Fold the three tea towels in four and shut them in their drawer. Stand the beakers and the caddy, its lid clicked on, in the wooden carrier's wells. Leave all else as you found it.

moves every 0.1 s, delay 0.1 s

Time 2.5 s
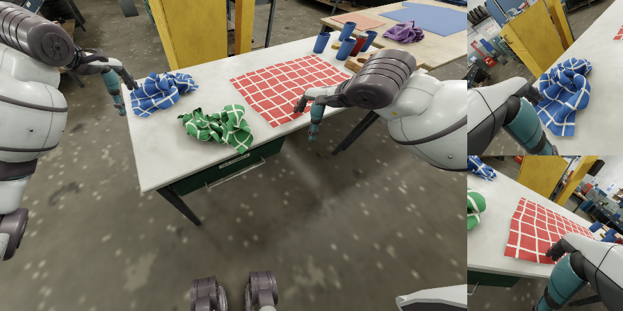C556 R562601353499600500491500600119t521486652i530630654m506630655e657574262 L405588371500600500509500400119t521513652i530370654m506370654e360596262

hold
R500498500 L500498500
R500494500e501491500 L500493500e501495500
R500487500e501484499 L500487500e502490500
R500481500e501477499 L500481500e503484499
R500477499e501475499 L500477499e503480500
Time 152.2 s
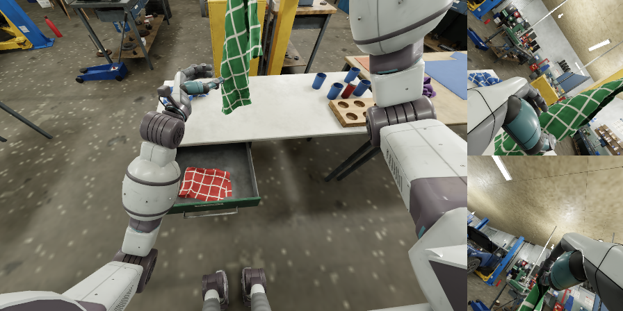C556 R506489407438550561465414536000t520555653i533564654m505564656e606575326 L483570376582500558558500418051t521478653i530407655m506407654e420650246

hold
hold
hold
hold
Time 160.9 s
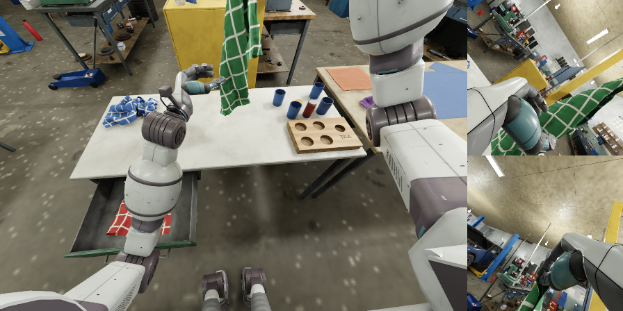C556 R506489407438550561465414536000t520555653i533564654m505564656e606575326 L483570376582500558558500418051t521478653i530407655m506407654e422651246

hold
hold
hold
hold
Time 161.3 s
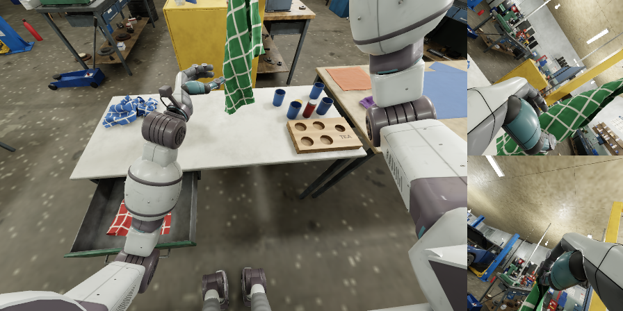C556 R506489407438550561465414536000t520555653i533564654m505564656e606575326 L483570376582500558558500418051t521478653i530407655m506407654e422651246

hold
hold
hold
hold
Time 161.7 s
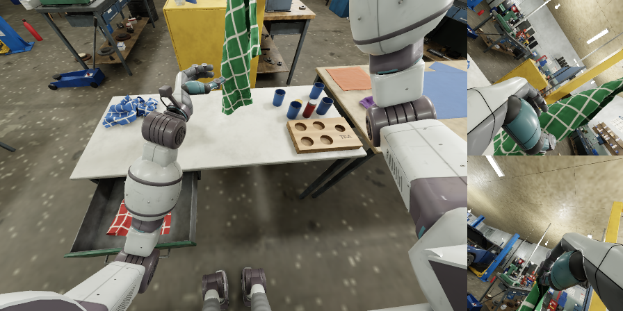C556 R506489407438550561465414536000t520555653i533564654m505564656e606575326 L483570376582500558558500418051t521478653i530407655m506407654e422651246

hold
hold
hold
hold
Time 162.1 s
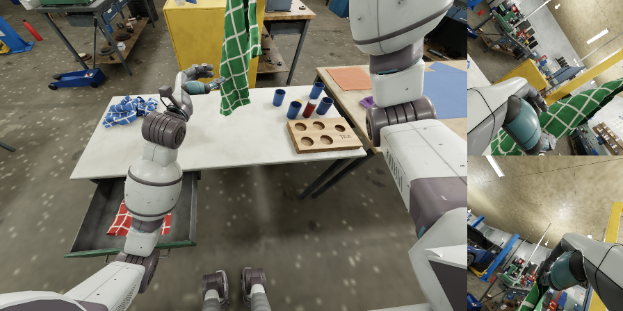C556 R506489407438550561465414536000t520555653i533564654m505564656e606575326 L483570376582500558558500418051t521478653i530407655m506407654e422651246

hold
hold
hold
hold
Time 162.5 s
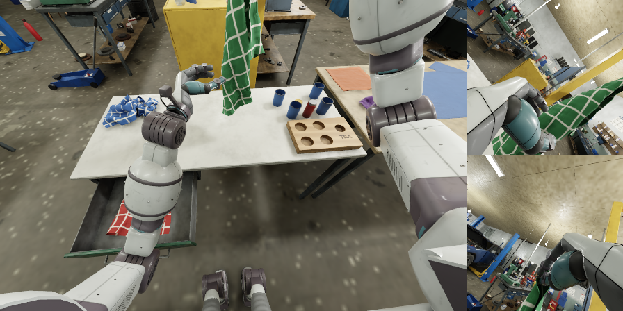C556 R506489407438550561465414536000t520555653i533564654m505564656e606575326 L483570376582500558558500418051t521478653i530407655m506407654e422651246

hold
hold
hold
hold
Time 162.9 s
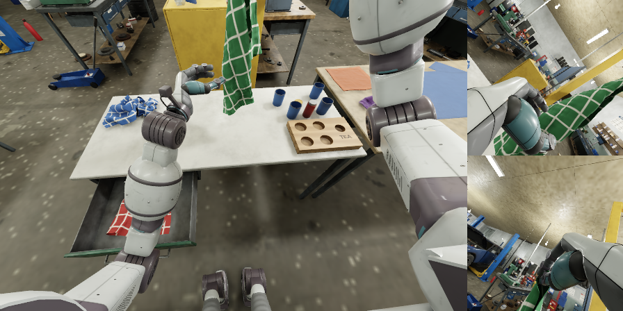C556 R506489407438550561465414536000t520555653i533564654m505564656e606575326 L483570376582500558558500418051t521478653i530407655m506407654e422651246

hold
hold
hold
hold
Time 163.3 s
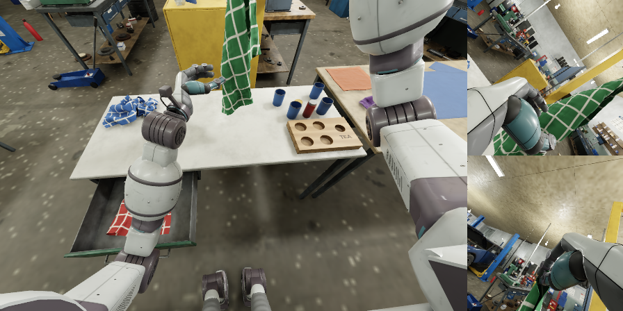C556 R506489407438550561465414536000t520555653i533564654m505564656e606575326 L483570376582500558558500418051t521478653i530407655m506407654e422651246

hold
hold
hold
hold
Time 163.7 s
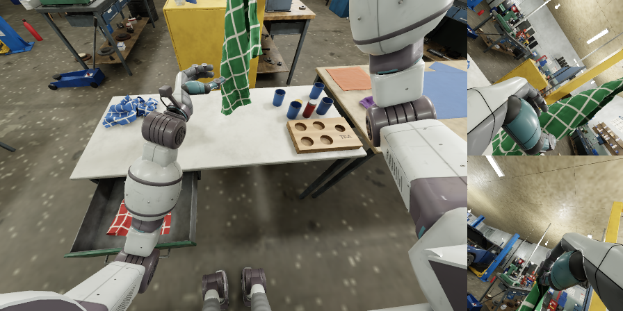C556 R506489407438550561465414536000t520555653i533564654m505564656e606575326 L483570376582500558558500418051t521478653i530407655m506407654e422651246

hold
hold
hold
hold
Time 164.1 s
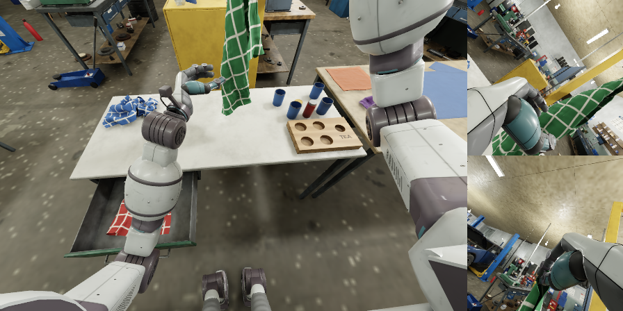C556 R506489407438550561465414536000t520555653i533564654m505564656e606575326 L483570376582500558558500418051t521478653i530407655m506407654e422651246

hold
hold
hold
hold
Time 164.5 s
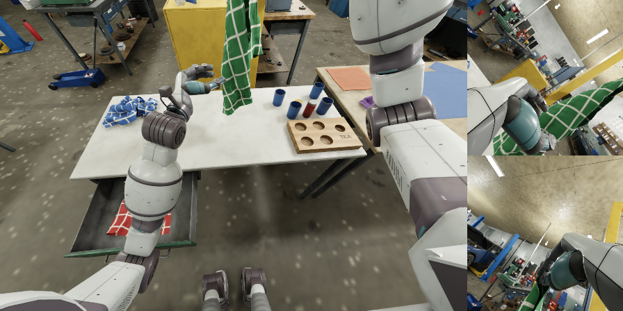C556 R506489407438550561465414536000t520555653i533564654m505564656e606575326 L483570376582500558558500418051t521478653i530407655m506407654e422651246

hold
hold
R496500504
R491501508 L500500500500499500500
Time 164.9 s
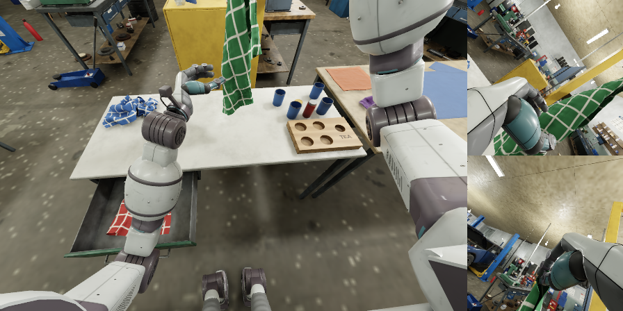C556 R506489407438550561465414536000t520555653i533564654m505564656e606575326 L483570376582500558558500418051t521478653i530407655m506407654e422651246

R484502513 L499500500e499500500
R479503516 L499501499499498501500e493498501
R477503518 L498501499499498501500e490497501
R476505518500500499500 L499501498e492498500
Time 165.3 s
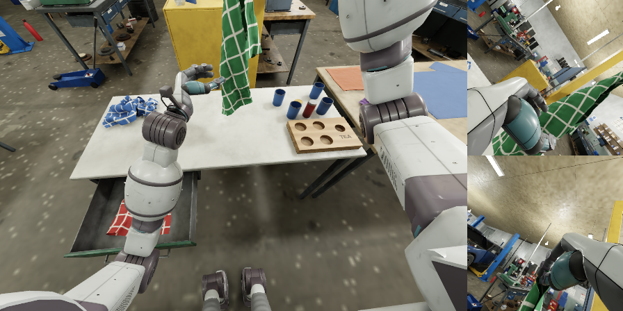C556 R501489412438550560465414536000t520555653i533564654m505564656e601574329 L483571376581501559559500419051t521478653i530407655m506407654e421650246

R478506518 L500502497500498500500e498500498
R478506517 L500503497499497501500e503502496
R478507516500500500500 L500504497499497501500e507503495
R478509516 L500505496499498501500
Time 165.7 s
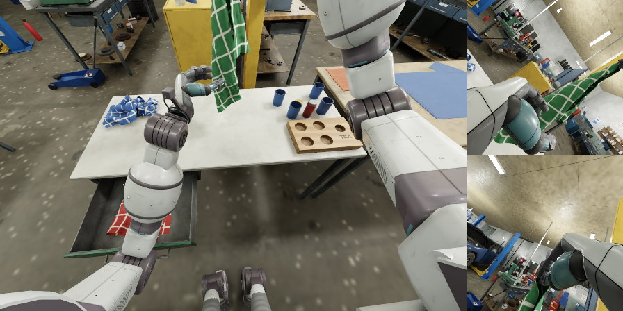C556 R491492419439551560463414536000t520555653i533564654m505564656e593573332 L483572375579502562562500421051t521478653i530407655m506407654e420650245

R478513515 L500508495499497501500e504503492
R479514514500500500500 L500508495499497501500e500502492
R481517512499500499500 L501510493499496501500e497501490
R484521509 L502513491499495501500e501503487
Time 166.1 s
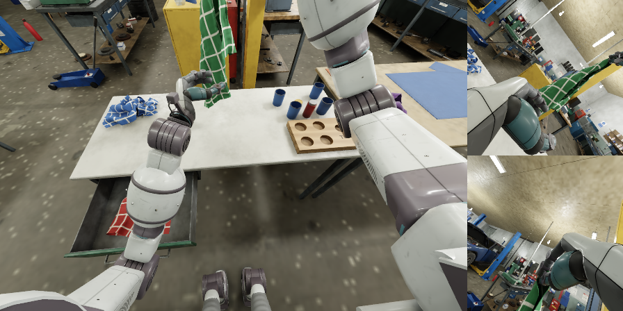C556 R482496425439552560463414536000t520555653i533564654m505564656e586574335 L483574374576504565565499424051t521478653i530407655m506407654e422651242

R491524503499500499500 L503516489498494502500e504504484
R499526497499500499500 L504518488497492502500e504504484
R504523491499500499500 L504518488498492503500e501503486
R507525487499500499500 L504520488498492503500e500503486
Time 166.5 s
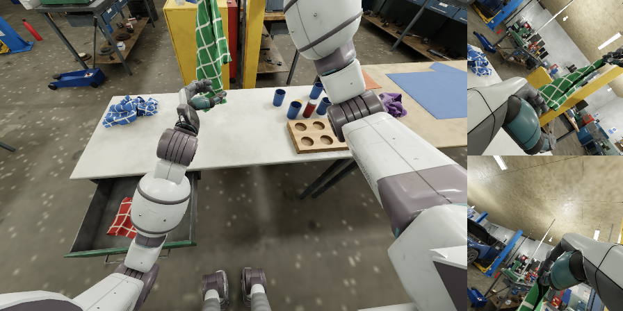C556 R478506427440554559462416538000t520555653i533564654m505564656e584578333 L483581370570508571571499430051t521478653i530407655m506407654e423653236

R507523484499500498500 L504520489498493502500e506504484
R508521483499500498500 L504518490498493502500e506502486
R509520482 L505518490498493502500e503501489
R511521482498499499500 L504518491498493502500e506502489
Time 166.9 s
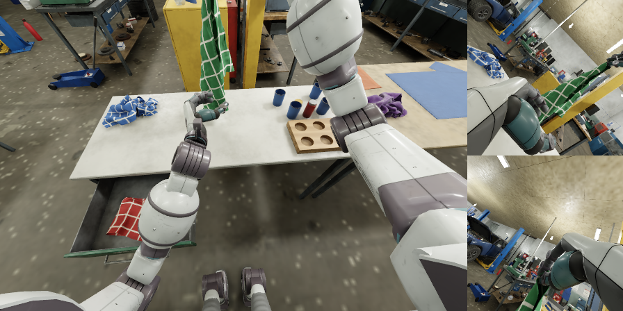C556 R481515421441556558460417539000t520555653i533564654m505564656e589585329 L484589365562512578578500438051t521478653i530407655m506407654e424654230

R512519482498499499500 L504517493498495501500e510503487
R514517482498500499500 L505516495e509503486
R515515481499500499500 L504516495e505502486
R516514481499500498500 L504514495e502501487
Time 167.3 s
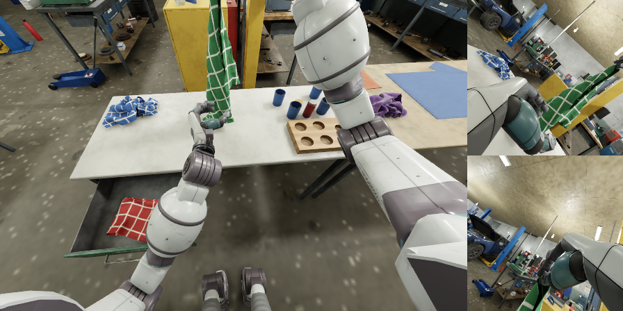C556 R486523414442557557459418540000t520555653i533564654m505564656e596592323 L486596363556515582583500444051t521478653i530407655m506407654e427655225

R518512482 L504512496e497499491
R519512482499499499500 L504511497e493498495
R520512483498499499500 L505511497e495499496
R521510484 L505510498e499500495
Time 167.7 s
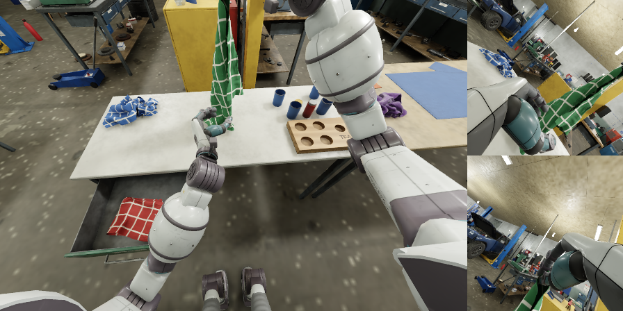C556 R493529406442559557458419541000t520555653i533564654m505564656e604595317 L487601361556515582583500444051t521478653i530407655m506407654e426655221

R522508483499500499500 L505509498e497500498
R522507483499500499500 L505508498e494499500
R521505485 L504506499e496499501
R518502488499499499500 L503504500e500499500
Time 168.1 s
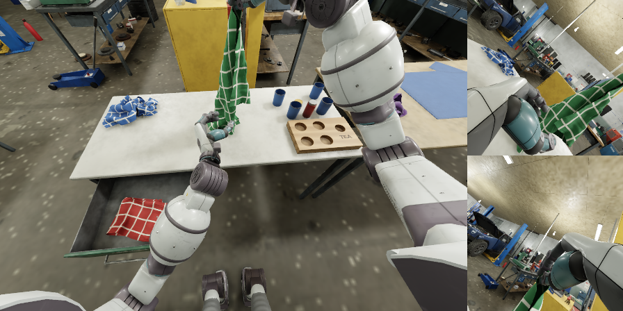C556 R502533399443560556457420542000t520555653i533564654m505564656e614597309 L489605360556515582583500444051t521478653i530407655m506407654e424655219

R514503491 L503504500e502500499
R510501494 Le502500500
R505501496 L501501500
hold
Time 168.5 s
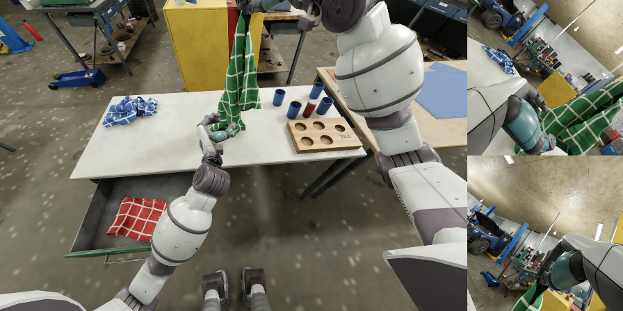C556 R508533395443561555456421543000t520555653i533564654m505564656e620596305 L491606360556515582583500444051t521478653i530407655m506407654e424655219

hold
hold
hold
hold
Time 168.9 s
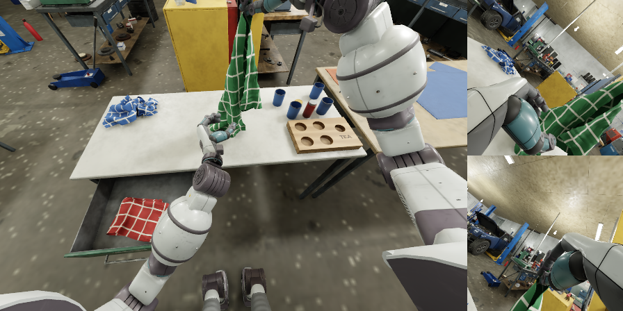C556 R508534395443561555456421543000t520555653i533564654m505564656e621596304 L491607360556515582583500444051t521478653i530407655m506407654e425655219

hold
hold
hold
hold
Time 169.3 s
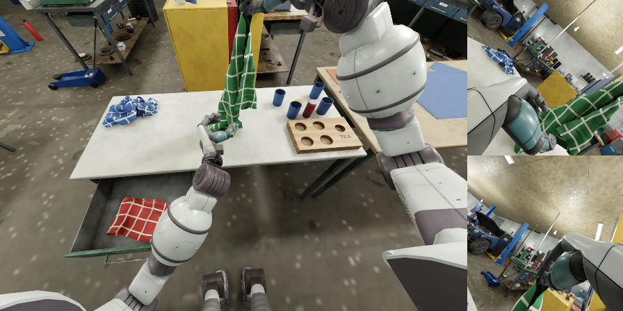C556 R508534395443561555456421543000t520555653i533564654m505564656e621596304 L491607360556515582583500444051t521478653i530407655m506407654e424655219

hold
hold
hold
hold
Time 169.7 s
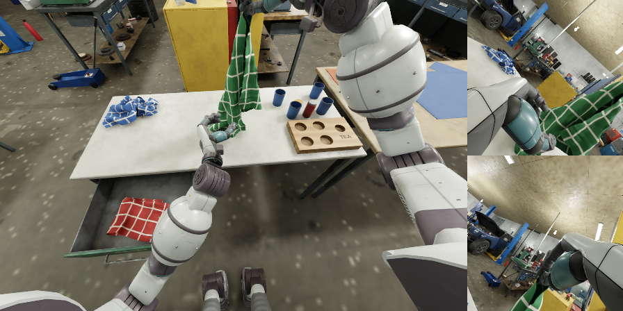C556 R508534395443561555456421543000t520555653i533564654m505564656e621596304 L491607360556515582583500444051t521478653i530407655m506407654e424655219

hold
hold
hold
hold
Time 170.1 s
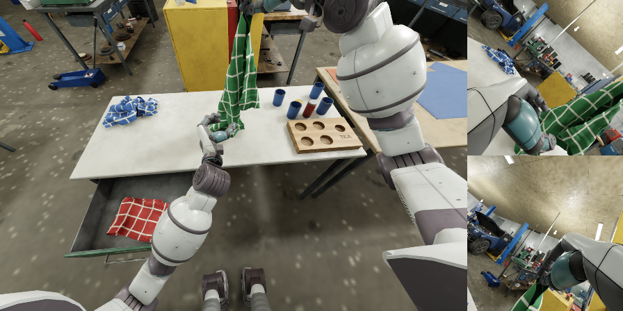C556 R508534395443561555456421543000t520555653i533564654m505564656e621596304 L491607360556515582583500444051t521478653i530407655m506407654e424655219

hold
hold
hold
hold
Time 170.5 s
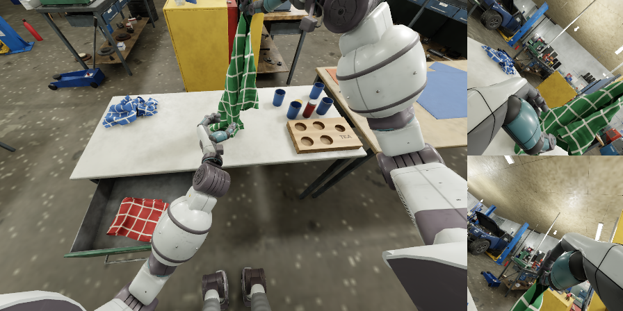C556 R508534395443561555456421543000t520555653i533564654m505564656e621596304 L491607360556515582583500444051t521478653i530407655m506407654e424655219

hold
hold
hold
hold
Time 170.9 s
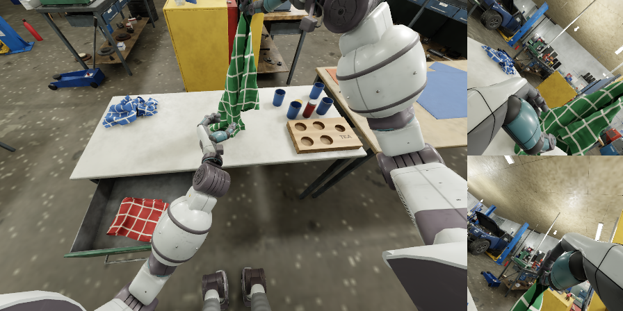C556 R508534395443561555456421543000t520555653i533564654m505564656e621596304 L491607360556515582583500444051t521478653i530407655m506407654e424655219

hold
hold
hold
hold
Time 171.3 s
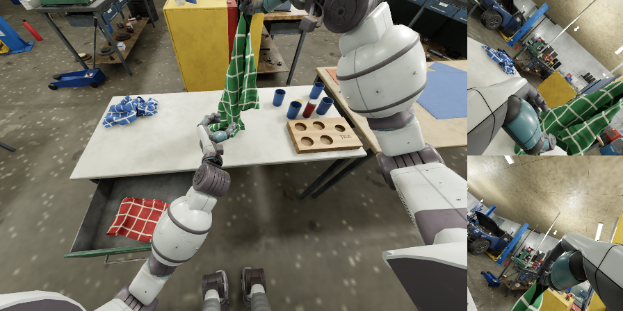C556 R508534395443561555456421543000t520555653i533564654m505564656e621596304 L491607360556515582583500444051t521478653i530407655m506407654e424655219

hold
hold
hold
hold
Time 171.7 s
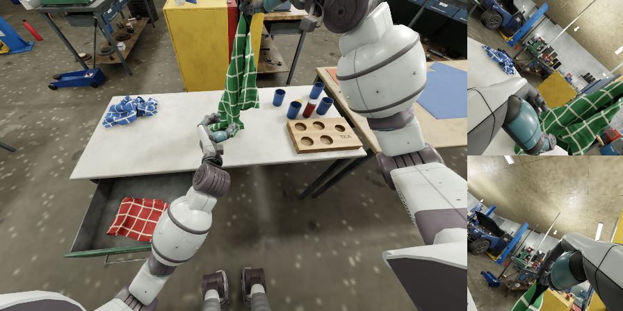C556 R508534395443561555456421543000t520555653i533564654m505564656e621596304 L491607360556515582583500444051t521478653i530407655m506407654e424655219

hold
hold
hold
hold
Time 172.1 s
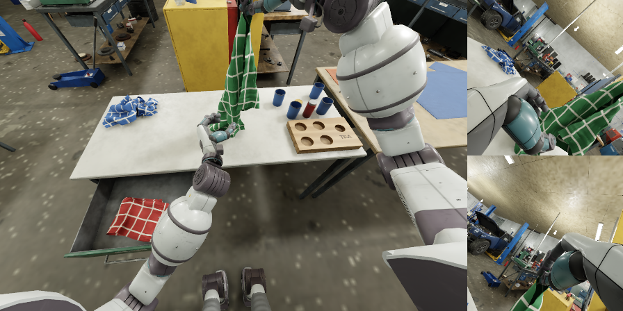C556 R508534395443561555456421543000t520555653i533564654m505564656e621596304 L491607360556515582583500444051t521478653i530407655m506407654e424655219

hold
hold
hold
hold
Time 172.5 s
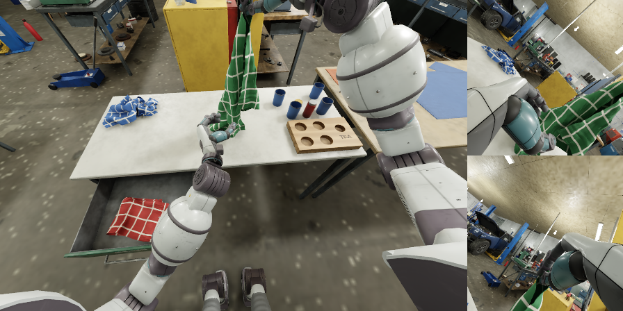C556 R508534395443561555456421543000t520555653i533564654m505564656e621596304 L491607360556515582583500444051t521478653i530407655m506407654e424655219

L499500502500501500500t500497500i500502500m500501500
L499500505501504500500t500494500i500506500m500505500
L498501508501507499500t500494500
L497502510501509499500t500495500i500506500m500505500
L497502512502509498500m500501500
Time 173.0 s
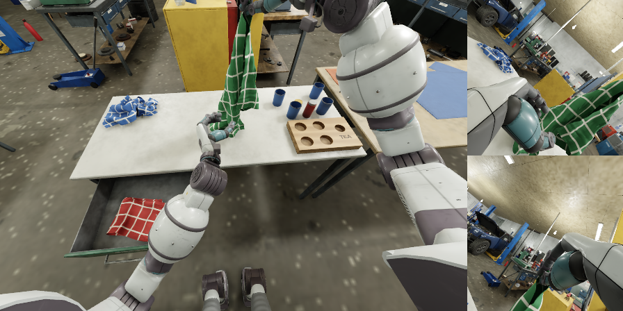C556 R508534395443561555456421543000t520555653i533564654m505564656e621596304 L490607362560514579580500440042t521473653i530411655m506411654e420654221

L497502512502509498500t501491498i500507498m500503499e468490514
L498501511501510498500t500499500i500500499m500502500e467488515
R500499500 L497501511501510499500i500499500e467487515
L497501511502510499500e470487514
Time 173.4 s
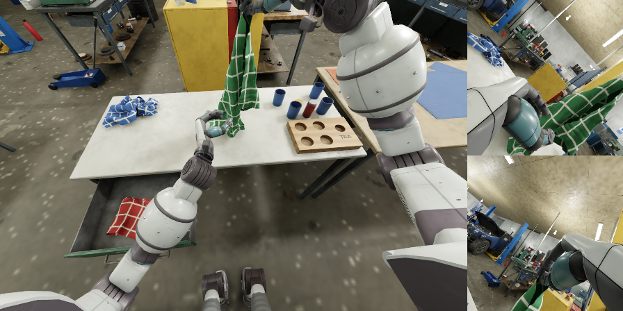C556 R508534395443561555456421543000t520555653i533564654m505564656e621596304 L490607366570511571571499430031t522467652i530418654m506414654e408650226

L497502511502510499500e470486514
L498502511501510498500e472485515
L498501511501509498500e473484516
L498502510501508499500e476485515
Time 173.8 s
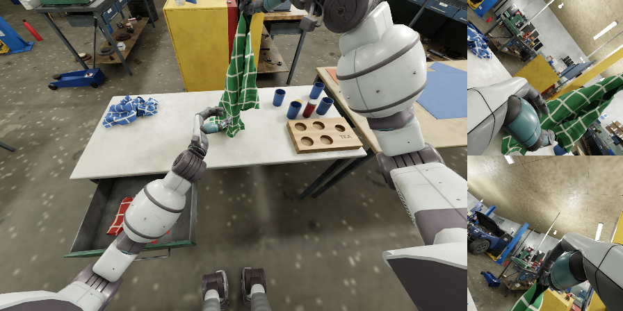C556 R508533395443561555456421543000t520555653i533564654m505564656e621596304 L490608370579508561561500421035t521470653i530414655m506414654e397645232

L498501509501508499500
L498501507501506499500
L498500505501504499500
hold
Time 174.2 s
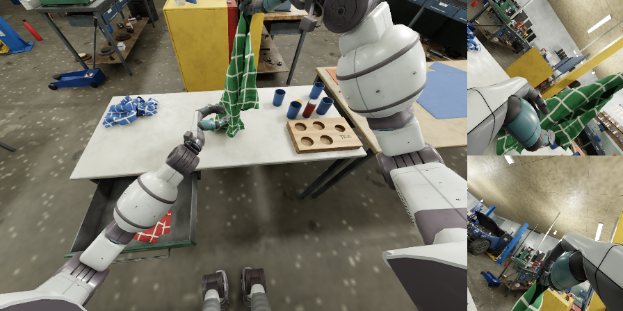C556 R508534395443561555456421543000t520555653i533564654m505564656e621596304 L489608374585505552552500415035t521470653i530414655m506414654e388639237

L500499501500501500500
hold
hold
L503501500
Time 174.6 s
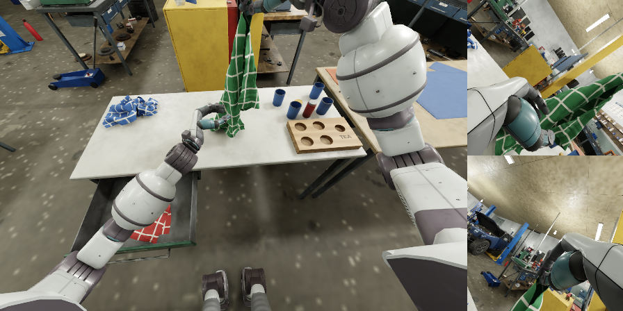C556 R508534395443561555456421543000t520555653i533564654m505564656e621596304 L489608374586505550550500414035t521470653i530414655m506414654e387638239

L506500500
L510499501
L512498502
L513498503
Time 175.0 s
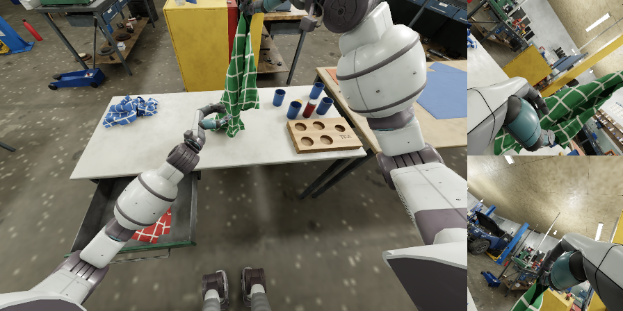C556 R508534395443561555456421543000t520555653i533564654m505564656e621596304 L491608374586505550550500414035t521470653i530414655m506414654e389639239

L512499503
L512499504
R500500500 L512499504
L512499506e508502510
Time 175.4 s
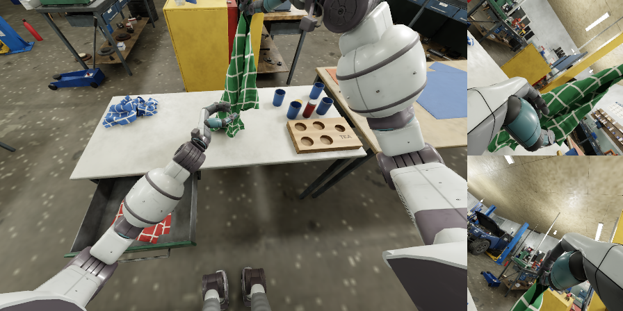C556 R508534395444561555456421543000t520555653i533564654m505564656e621596304 L496608376586505550550500414035t521470653i530414655m506414654e393641242

L511500507
L509500509
L506499511
L504499512
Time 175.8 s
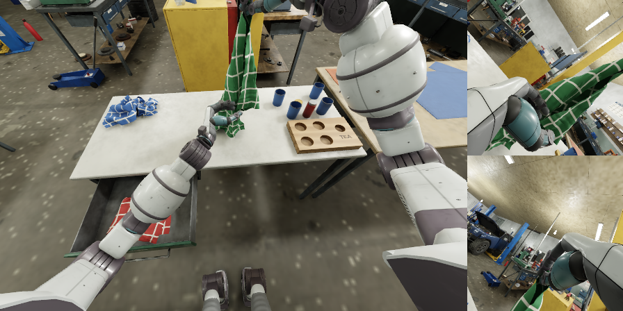C556 R508534395444562555456421543000t520555653i533564654m505564656e621596304 L501607378586505550550500414035t521470653i530414655m506414654e397642246

L504500513
L504501512
L505501512
L507501510
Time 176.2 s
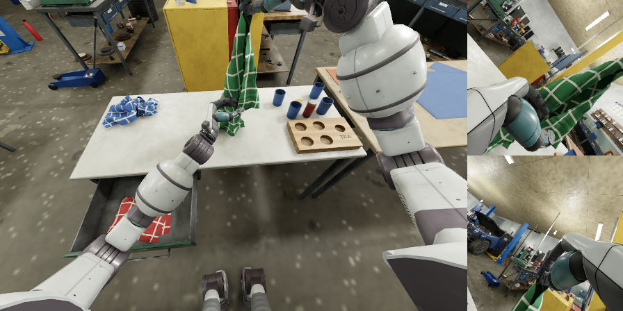C556 R508534395444561555456421543000t520555653i533564654m505564656e621596304 L502607383586505550550500414035t521470653i530414655m506414654e400642250

L510501508
L510501505e508501507
L510501503e507501506
L507501502
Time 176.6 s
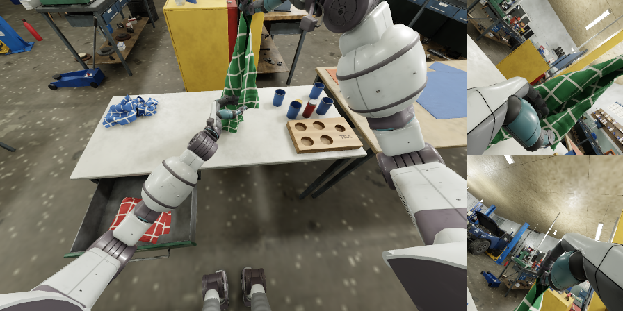C556 R508534395444562555456421543000t520555653i533564654m505564656e621596304 L506608387586505550550500414035t521470653i530414655m506414654e403642253

L505501501
hold
L501500500
hold
